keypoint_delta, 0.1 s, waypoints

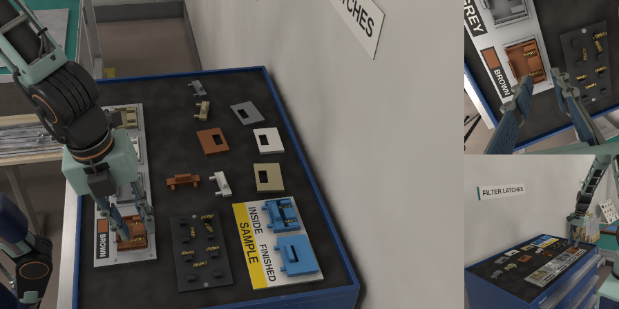R -148 659 549, 22 98 4, 96 -22 17, 32. Camera 716, 2 67 74, 100 -2 0

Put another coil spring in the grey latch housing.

R585496496476498496469511494
